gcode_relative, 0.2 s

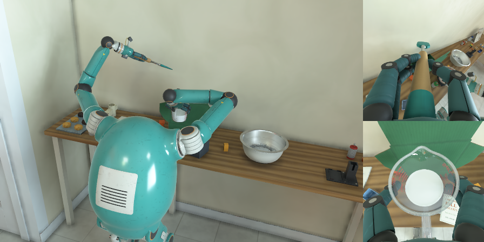R 471 -42 253, 76 3 -65, 4 -100 0, 94, tips 0 -56 146, 12 57 147, -12 54 147. L 548 214 503, 65 -61 -46, -59 -78 21, 11, tips 0 15 145, 12 -14 146, -12 -13 146. Base. Camera -1131 -576 1027, 85 27 -45, 32 -95 3

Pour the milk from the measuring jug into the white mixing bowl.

T1 G91 G1 X0.0 Y0.0 Z0.0 A0.0 B0.0 C0.0 S79.4
T2 G91 G1 X0.0 Y0.0 Z0.0 A0.0 B0.0 C0.0 S0.4
M100 (base) 0.0 -1.2 0.0
